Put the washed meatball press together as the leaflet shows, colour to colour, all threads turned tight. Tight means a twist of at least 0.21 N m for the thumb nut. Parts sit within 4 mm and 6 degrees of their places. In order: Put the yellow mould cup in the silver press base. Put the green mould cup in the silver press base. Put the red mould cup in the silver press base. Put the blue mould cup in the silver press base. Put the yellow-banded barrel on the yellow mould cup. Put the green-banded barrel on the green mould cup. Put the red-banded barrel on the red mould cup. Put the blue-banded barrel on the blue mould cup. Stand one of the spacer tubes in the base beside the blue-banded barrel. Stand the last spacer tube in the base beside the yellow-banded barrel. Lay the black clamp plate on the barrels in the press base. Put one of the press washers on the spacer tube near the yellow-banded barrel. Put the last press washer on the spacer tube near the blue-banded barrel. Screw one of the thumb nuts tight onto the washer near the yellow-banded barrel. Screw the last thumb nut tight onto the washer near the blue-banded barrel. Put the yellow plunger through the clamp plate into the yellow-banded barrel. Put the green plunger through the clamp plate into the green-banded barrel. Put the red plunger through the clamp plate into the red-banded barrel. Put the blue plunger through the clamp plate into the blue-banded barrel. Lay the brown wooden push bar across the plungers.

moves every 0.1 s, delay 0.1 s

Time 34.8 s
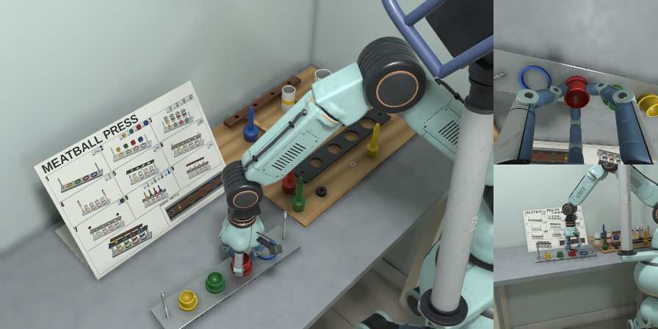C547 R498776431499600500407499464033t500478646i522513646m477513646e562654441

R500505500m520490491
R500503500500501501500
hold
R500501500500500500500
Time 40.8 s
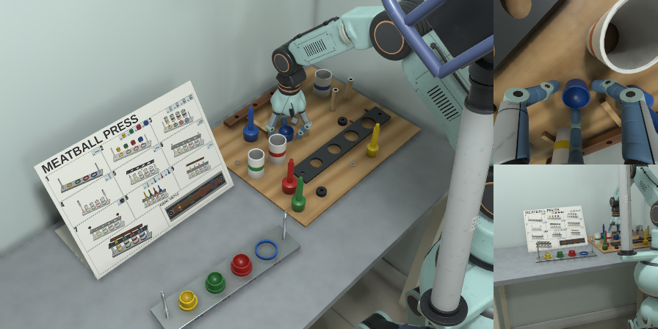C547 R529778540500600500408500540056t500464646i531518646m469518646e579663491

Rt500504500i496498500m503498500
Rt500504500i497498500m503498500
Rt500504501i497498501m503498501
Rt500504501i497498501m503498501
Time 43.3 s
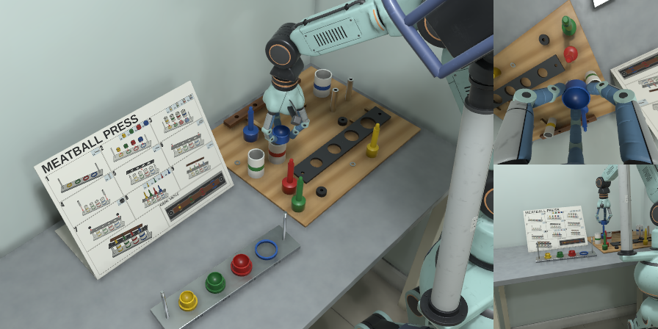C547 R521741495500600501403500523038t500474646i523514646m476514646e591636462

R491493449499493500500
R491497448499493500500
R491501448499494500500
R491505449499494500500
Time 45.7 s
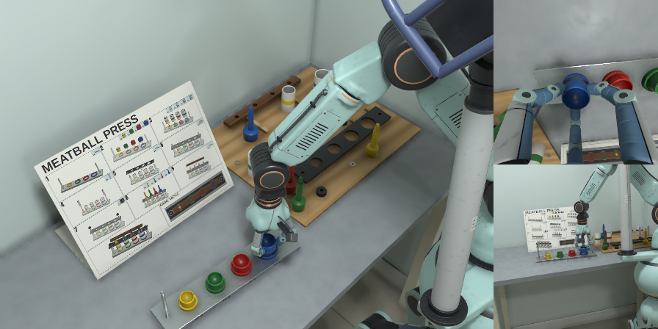C547 R512774442500600500400500495038t500474646i523514646m475513646e570646447

R500507500
R500506500
R500505500
R500503500
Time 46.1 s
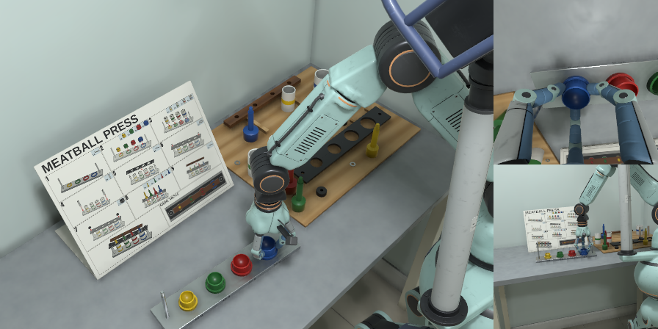C547 R512777442500600500400500495038t500474646i523514646m475513646e568648447

hold
Rt500513495i484490493m517491492
Rt500515494i482489492m519490491
Rt500512496i486491494m515492494
Rt500504499i495497499m505497499
Rt500499500i501501500m499500500
Rt500497500i503502500m497501500
Rt500495500i504503500m496502500
Rt500492500i506503500m494504500
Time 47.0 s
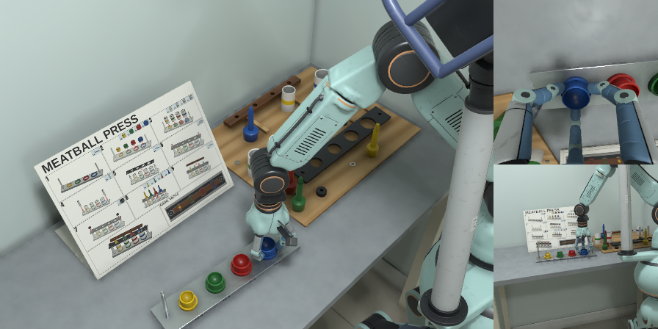C547 R512777442500600500400500495042t500472647i525515647m474514646e568648447

Rt500494500m496503500
Rt500497500i503501500m498502500
hold
hold
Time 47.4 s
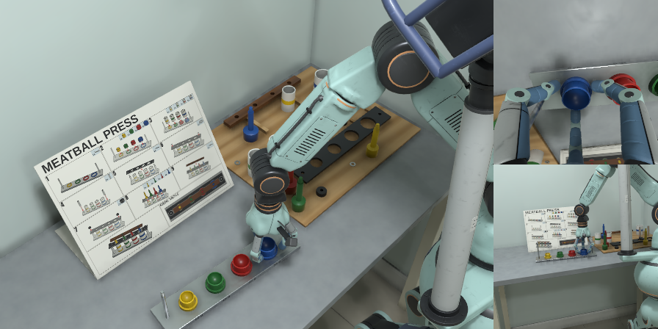C547 R512778442500600500400500495054t500465647i530518647m469518647e568648447

R500498500
R500490500
R500479500
R500467500
R501458501
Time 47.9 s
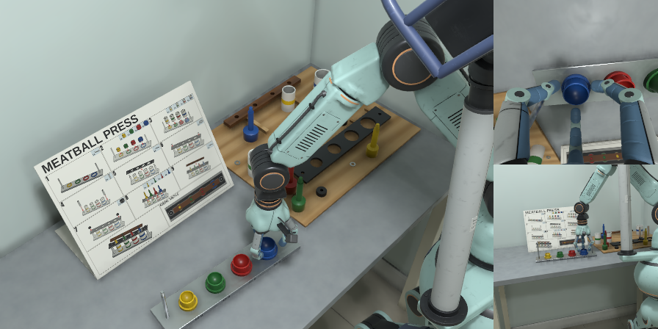C547 R512773442500600500400500495054t500465647i530518647m469518647e571646447

R501452507
R502451515
R505458526
R506466538
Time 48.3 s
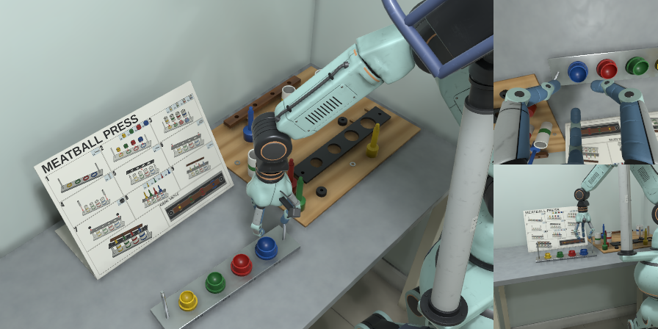C547 R513751447500600500400500495054t500465647i530518647m469518647e585636449

R507480546
R507489551
R507496553
R508500553
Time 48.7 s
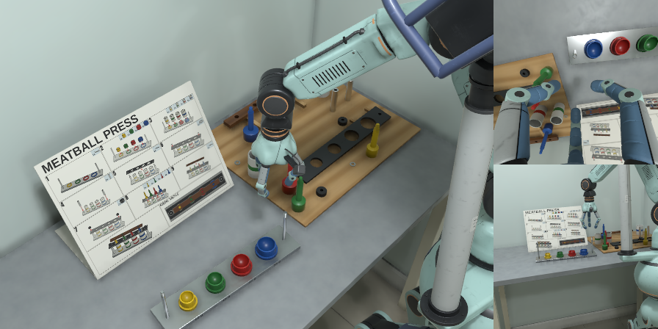C547 R516743464500600500400500495054t500465647i530518647m469518647e589634454

R508501554
R508502553
R508503553501501500500
R508504554
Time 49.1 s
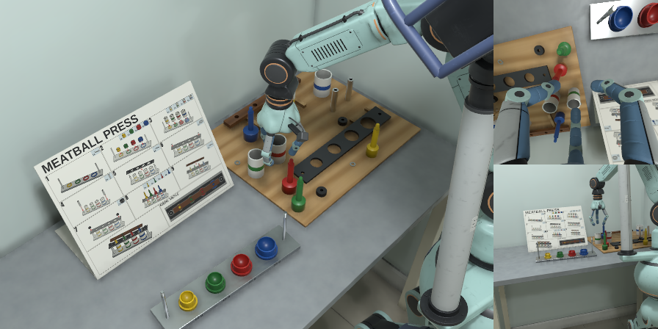C547 R519743487500600499400500495054t500465647i530518647m469518647e589636461

R508506553
R508506552
R508507553
R508508553
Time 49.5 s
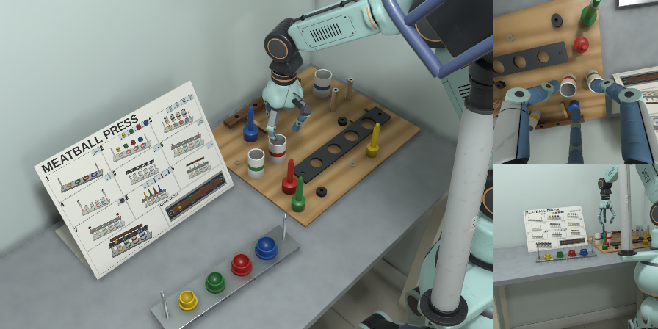C547 R523745514500600499400500496054t500465647i530518647m469518647e587643473

R508509552
R508510553
R508510553
R508510552
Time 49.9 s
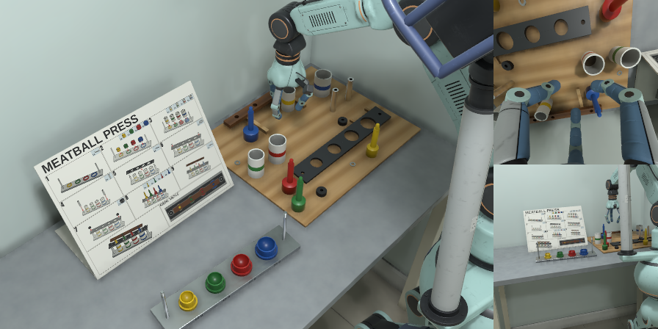C547 R527749537500600499400500496054t500465647i530518647m469518647e584652485

R508511552501501500500
R507512552
R507511547
R506509541
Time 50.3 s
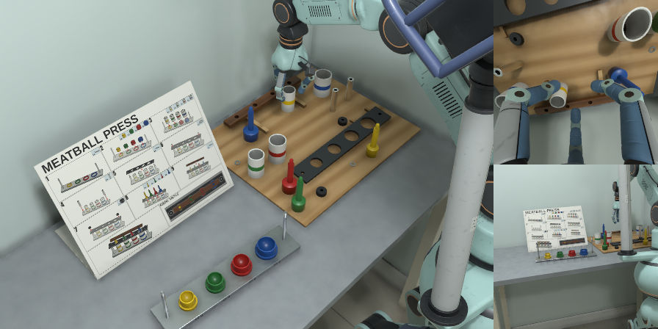C547 R530754559501600499400501497054t500465647i530518647m469518647e582667497

R504507530
R503505520
R501502509
hold
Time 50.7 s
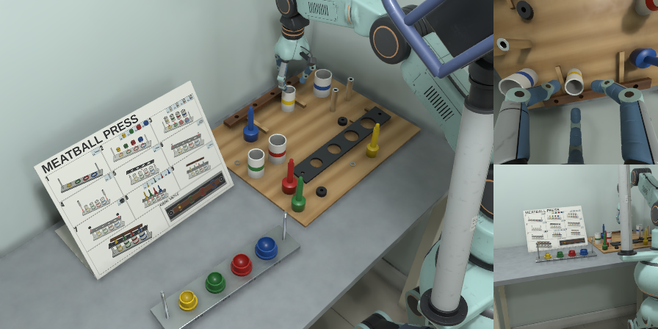C547 R532757571501600500400501497054t500465647i530518647m469518647e582675503

R500500500
hold
hold
R500509501
R499518501
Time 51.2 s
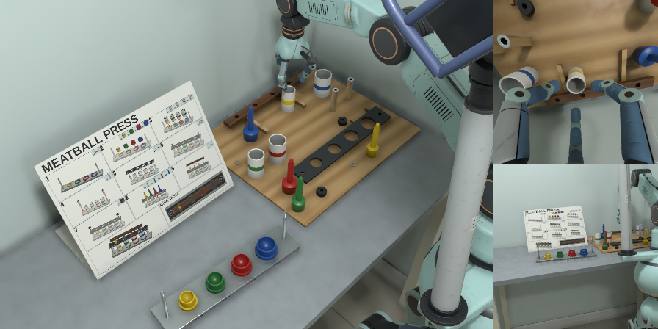C547 R532757571500600500400500497054t500465647i530518647m469518647e582676503

R499522501
R499521500
R500517500
R500512500
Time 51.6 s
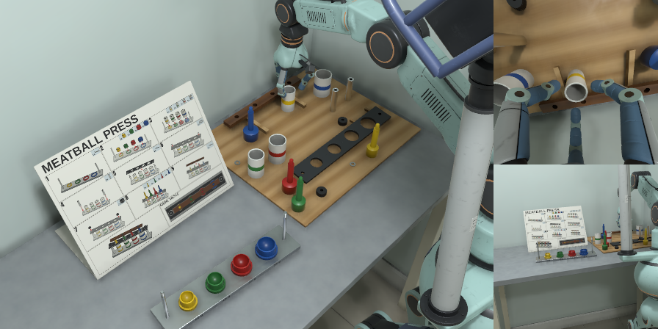C547 R531765571501600500400501497054t500465647i530518647m469518647e581679504

R501506500
hold
hold
hold
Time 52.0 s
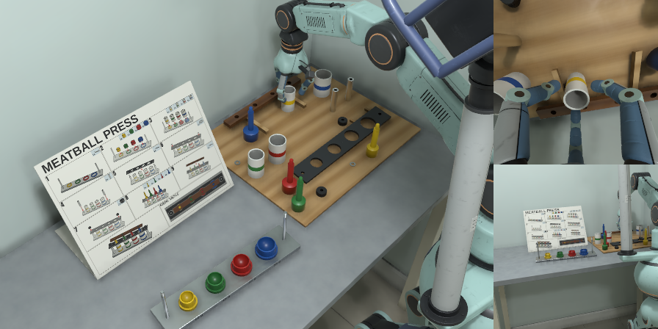C547 R532768571501600500400501497054t500465647i530518647m469518647e581680504

Rt500505500i496497500m504498500
hold
Rt500505500i496497500m504498500
Rt500505500i495498500m504498500
Rt500505500i495498500m504498500
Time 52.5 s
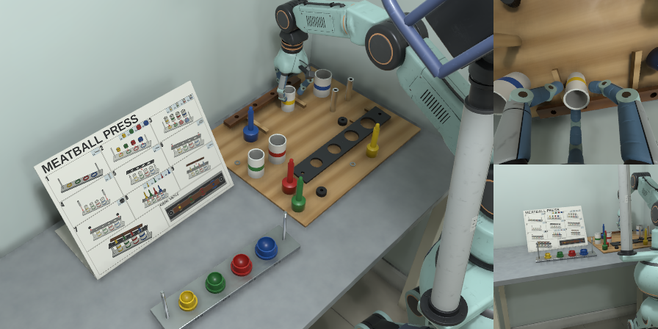C547 R532768571500600500400500497046t500470647i527515647m473516647e581680504

Rt500505500i495498500m504498500
Rt500505500i496497500m504497500
Rt500501500i500499500m504497500
Rt500503499i496497498m504498499
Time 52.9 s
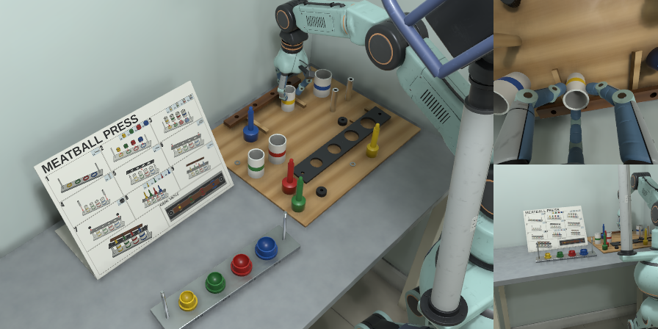C547 R532768571500600500400500497036t500475647i522513647m477514647e581680504

Rt500510496i488493494m511494495
Rt500513494i484491492m514492493
Ri485491493
R500495500t500512495
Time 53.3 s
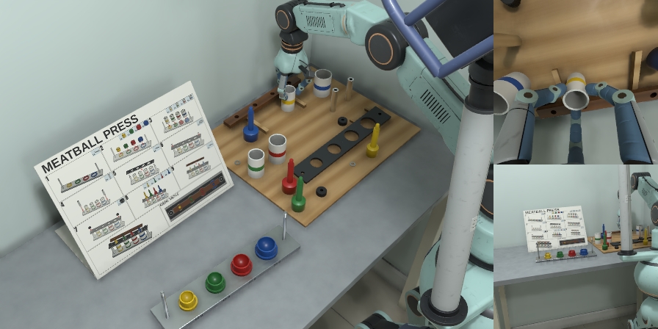C547 R532768571500600500400500497033t500476646i521513646m478513646e581680504

R499485500t500511496
R497475495
R495468485
R490469473
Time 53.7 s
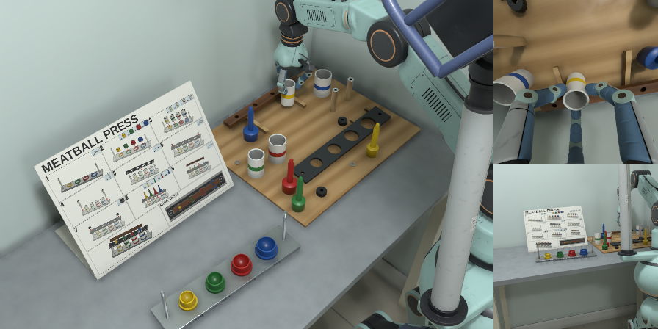C547 R531761570500600500400500497033t500476646i521513646m478513646e581677503

R485478461
R482486454
R482489452t500512495i485490493m514492494
R481490451t500514494i483489492m516491492
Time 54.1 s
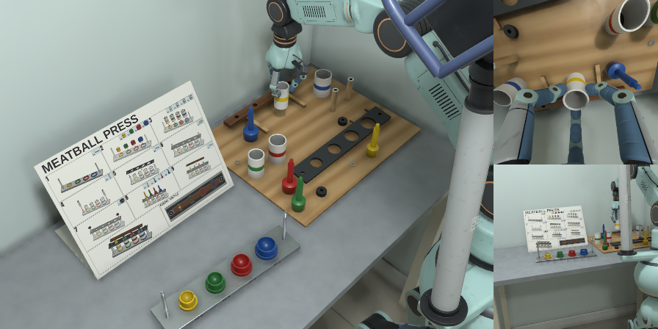C547 R524752553500600501400500497033t500476646i521513646m478513646e581663493

R481490452499499500500t500516493i481488490m518490491
R481490451i480488490m518489490
R481490450t500514495i483489492m515491493
R481491451t500515494i481488491m517490492
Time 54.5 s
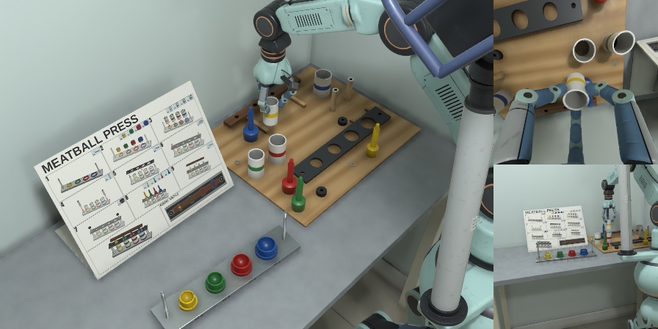C547 R516747531500600501400500496033t500476646i521513646m479513646e580654482

R481492452t500514495i483489492m515491493
R481493452t500516493i481488490m517490491
R481494451499499500500t500514494i483489492m515491493
R481496450t500512495i485490493m513492494
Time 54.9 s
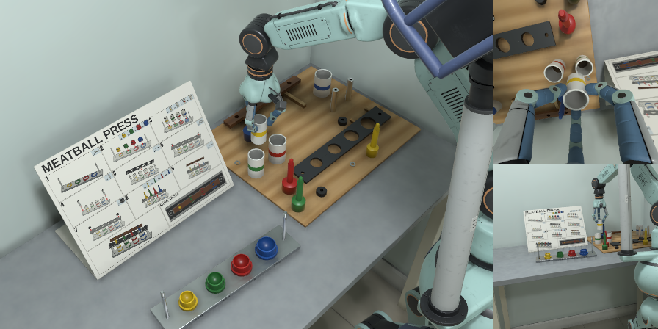C547 R508744510500600501400500496033t500476646i521513646m479513646e579648472

R481497450
R481497451i486491494m512493495
R481498450
R481500451500499500500i485490493m513492494
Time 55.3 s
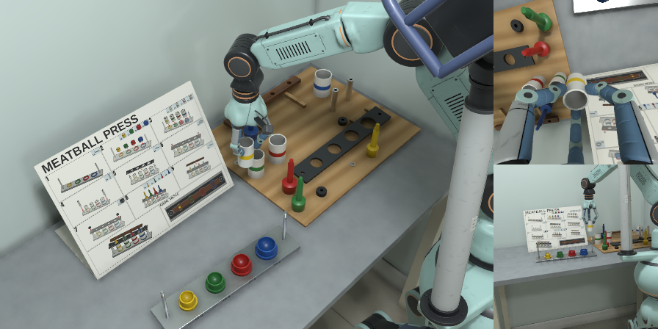C547 R499743488500600500400500496033t500476646i521513646m479513646e576646464

R481502451i486491493m512492494
R481503451
R481504451499499500500
R480505450
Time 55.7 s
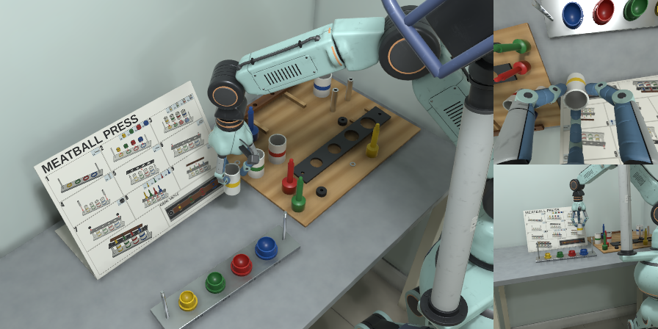C547 R490744464501600501400501494033t500476646i521513646m478513646e570648453

R481506451i485490493m514492494
R481507451
R481508451i486491493m512493494
R481508451
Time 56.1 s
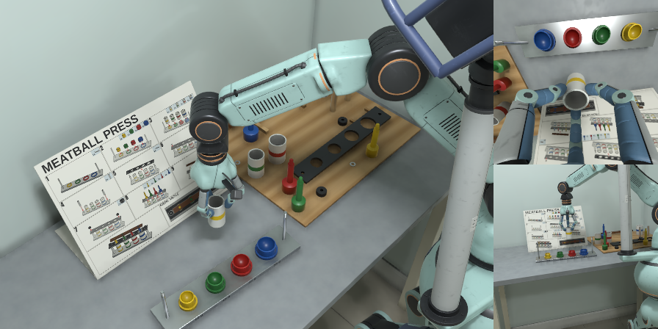C547 R482747442501600501400501494033t500476646i521513646m478513646e563653444

R481508452499499501500i485490493m513492494
R481508451
R482508451
R483509454
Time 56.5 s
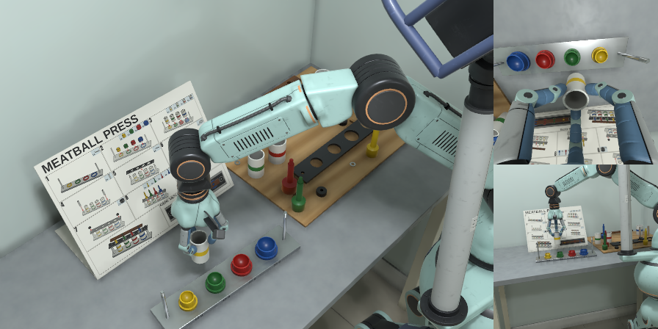C547 R474750421500600500400500493033t500476646i521513646m478513646e555661434

R484510460t500514494i483489492m516491493
R489512472t500513495i485490493m513492494
R494515485t500512496i486490494m512493495
R498512496
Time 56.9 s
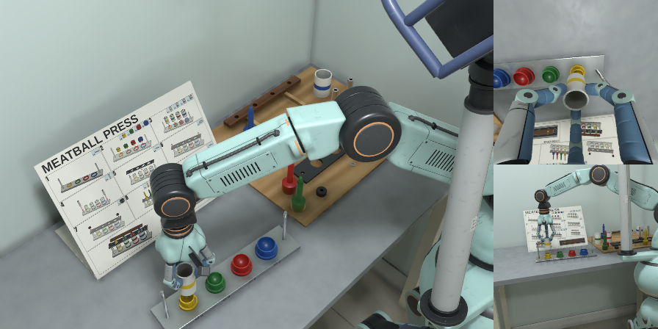C547 R469756408500600500400500493033t500476646i521513646m478513646e550669426

R500506500t500512495
hold
R500500500
hold
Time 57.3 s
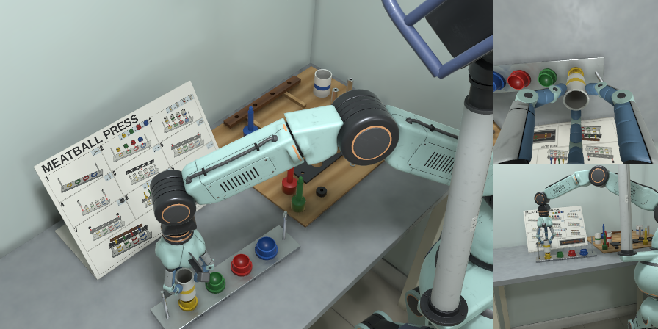C547 R469757408500600500400500493033t500476646i521513647m478513646e550670426

hold
R500503501
R500506501499500499500
R499508500
R499508500499499499500
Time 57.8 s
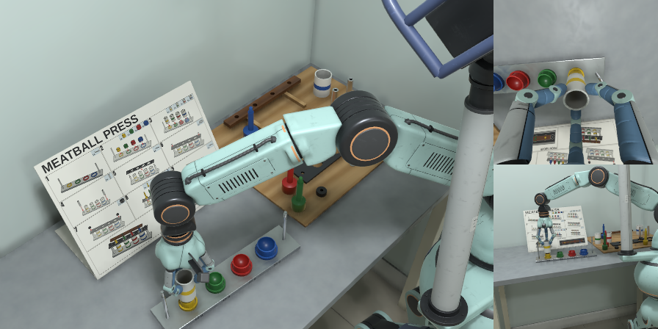C547 R469759408501600499400501493033t500476646i521513647m478513646e549671427

R500507500
R500507500500500500500
R500509500
R500510500
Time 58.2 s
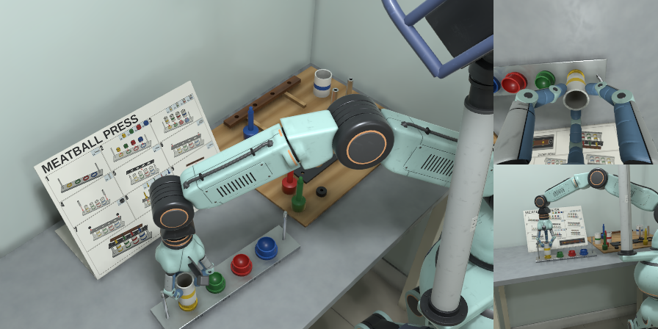C547 R469763408501600498400501493033t500476646i521513647m478513646e548673427

R500508500
R500505500
R500503500
hold
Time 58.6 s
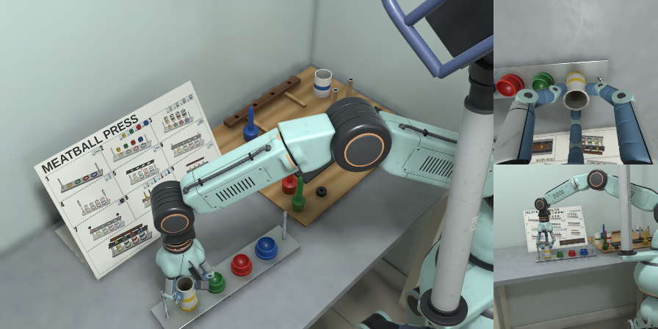C547 R469765408501600498400501493033t500476646i521513647m478513646e548674427

Ri485490492m513492494
Ri486490493m512492495
Rt500509496i489492495m509494496
Rt500503499i496497499m503498499
Rt500499500i501501500m499501500
Rt500497500i503502500m497502500
Rt500495500i504502500m496503500
Rt500489500i509505500m491505500
Rt500492500i507504500m494503501
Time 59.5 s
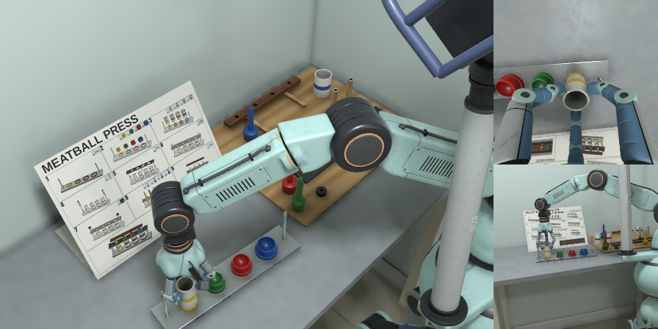C547 R469766408501600498400501493042t500471647i525515647m475515646e548674427

hold
hold
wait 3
R500498500
R500489500
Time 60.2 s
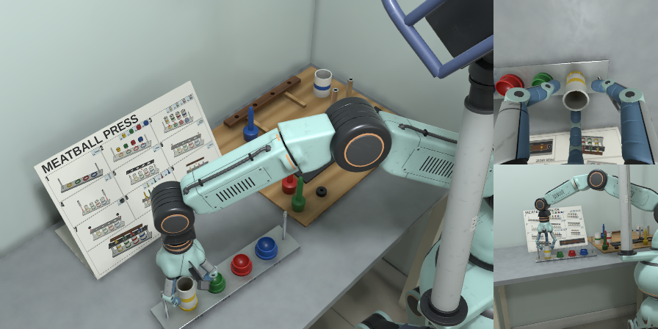C547 R469766408501600498400501493055t500464647i531518647m470518647e548674427

R501480502
R506477513
R511479527
R515487540
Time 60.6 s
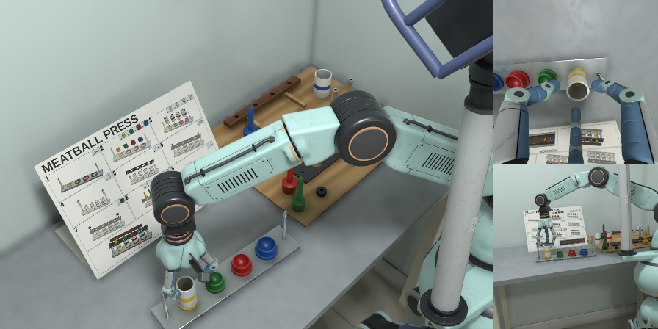C547 R470759410501600499400501493055t500464647i531518647m470518647e550670428

R519496548
R520500551
R520501552501500500500
R520501551
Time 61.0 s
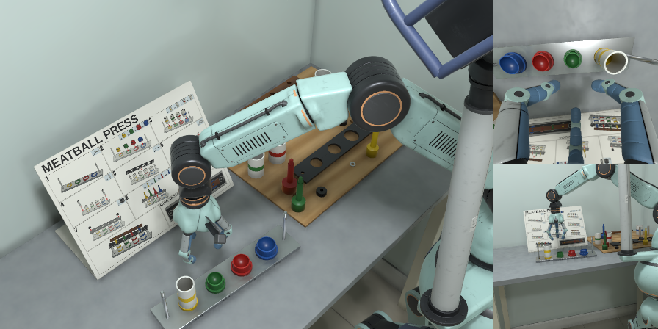C547 R477755430501600498400501493055t500464647i531518647m470518647e557659439

R520501551
R520501551
R520501551501500500500
R521500552
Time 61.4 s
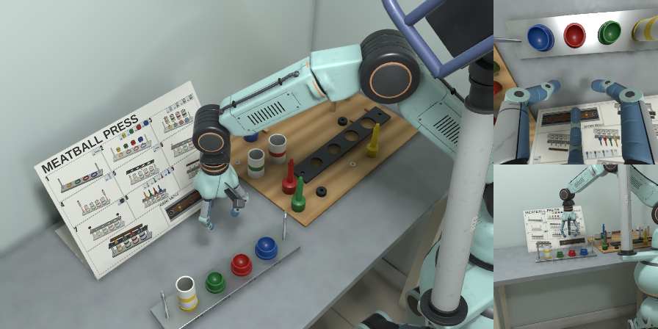C547 R487756455501600499400501492055t500464647i531518647m470518647e564653452

R520500552
R520501551
R520501552501500500500
R521501551
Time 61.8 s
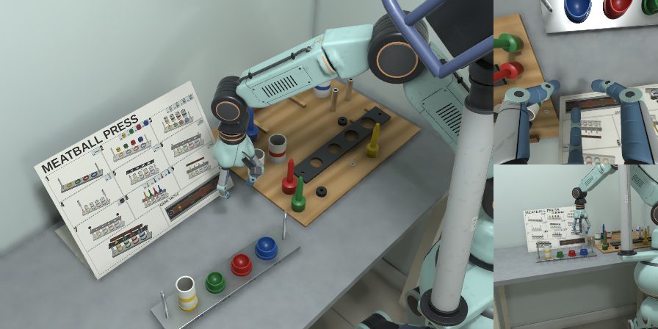C547 R496756477500600499400500492055t500464647i531518647m470518647e570650462

R520501550
R518501547
R515500540
R512500530
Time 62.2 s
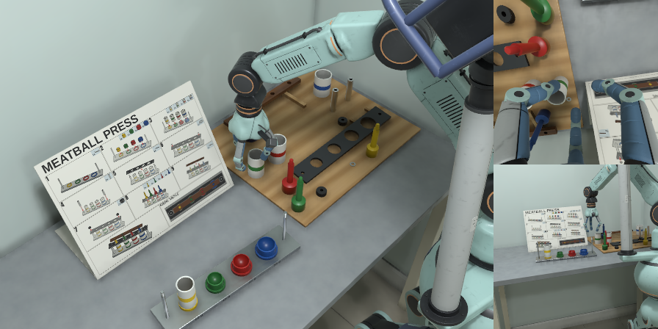C547 R503757496500600499400500492055t500464647i531518647m470518647e573651468

R508500520
R504501510
hold
R500500500
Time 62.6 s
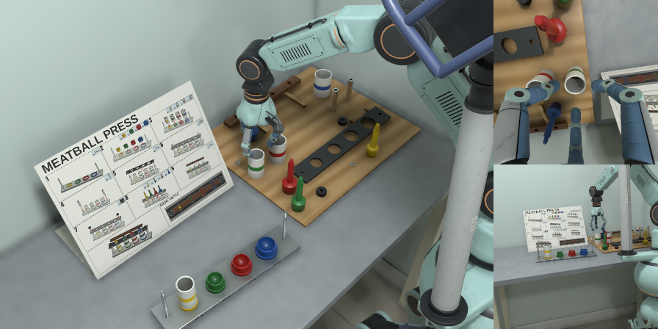C547 R507757506500600499400500492055t500464647i531518647m470518647e575651472

hold
hold
hold
R500509500
R500518500
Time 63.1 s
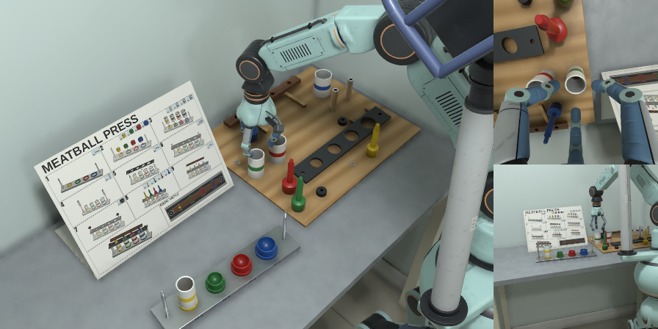C547 R507758506500600500400500492055t500464647i531518647m470518647e574652472

R500522501
R500521500
R500517500
R501512500
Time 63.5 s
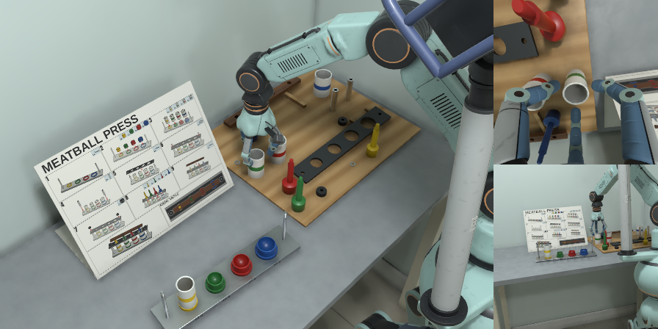C547 R507767506501600500400501492055t500464647i531518647m470518647e571656474

R500506500
hold
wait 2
Rt500505500i496497500m505497500
hold
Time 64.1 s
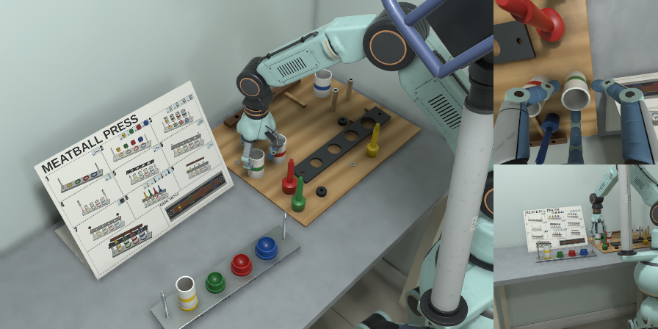C547 R507768506500600500400500492055t500465647i531518647m470518647e571656474

Rt500505500i496497500m505497500
Rt500505500i495497500m505497500
Rt500505500i495498500m505497500
Rt500505500i495498500m505497500
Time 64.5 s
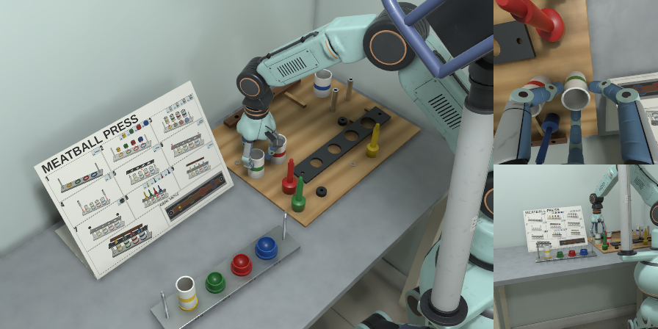C547 R507768506500600500400500492041t500471647i526515647m476514647e571656474

Rt500502499i496498498m504498498
Rt500508497i489493495m512493495
R500500500t500514494i481489491m519489490
Rt500517493i479488490m521488489
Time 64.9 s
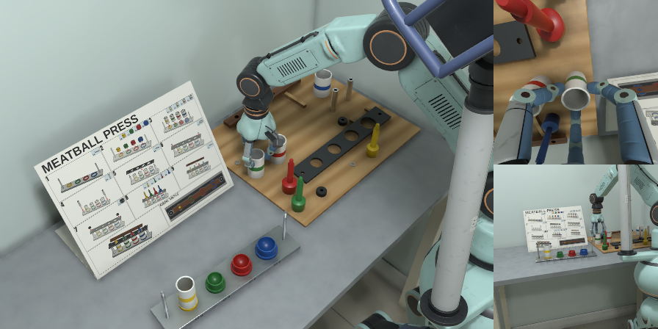C547 R507768506500600500400500492038t500473646i524513646m478513647e571656474

R500494500
R500485499
R497479490
R493481475
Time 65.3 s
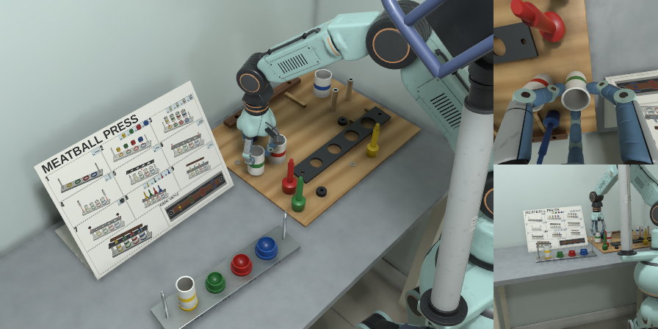C547 R507764505500600500400500492037t500473646i524513646m478513646e572655473

R489485461500499500500
R487491452
R486495449500499500500
R486495448
